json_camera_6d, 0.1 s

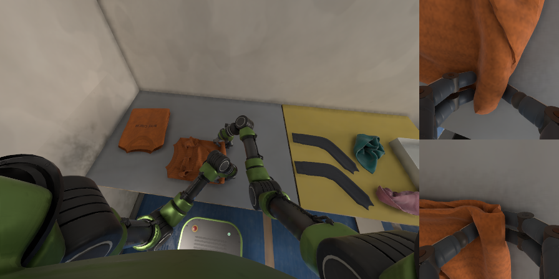R 77 39 923, -13 55 83, 99 9 9, 22, tips 0 -18 141, 12 21 144, -12 21 144. L 67 217 804, -17 56 81, 98 4 18, 25, tips 0 19 141, 12 -23 144, -12 -23 144. Base. Head 8 56. Camera 809, 0 -56 -83
{"right": {"position": [0.077, 0.039, 0.923], "rotation": [0.022, -0.832, 0.554, 0.992, 0.088, 0.093], "gripper": 0.022, "thumb": [0.000, -0.018, 0.141], "index": [0.012, 0.021, 0.144], "middle": [-0.012, 0.021, 0.144]}, "left": {"position": [0.067, 0.217, 0.804], "rotation": [-0.065, -0.830, 0.554, 0.983, 0.042, 0.180], "gripper": 0.025, "thumb": [0.000, 0.019, 0.141], "index": [0.012, -0.023, 0.144], "middle": [-0.012, -0.023, 0.144]}, "base": [0.000, 0.000, 0.000], "head": [0.141, 0.978]}

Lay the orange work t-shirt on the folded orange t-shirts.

{"right": {"position": [0.076, 0.039, 0.923], "rotation": [0.021, -0.831, 0.555, 0.991, 0.092, 0.100], "gripper": 0.003, "thumb": [0.000, -0.009, 0.139], "index": [0.012, 0.012, 0.143], "middle": [-0.012, 0.012, 0.143]}, "left": {"position": [0.065, 0.217, 0.804], "rotation": [-0.065, -0.830, 0.554, 0.980, 0.052, 0.194], "gripper": 0.045, "thumb": [0.000, 0.031, 0.146], "index": [0.012, -0.031, 0.147], "middle": [-0.012, -0.030, 0.147]}, "base": [0.000, 0.000, 0.000], "head": [0.141, 0.978]}
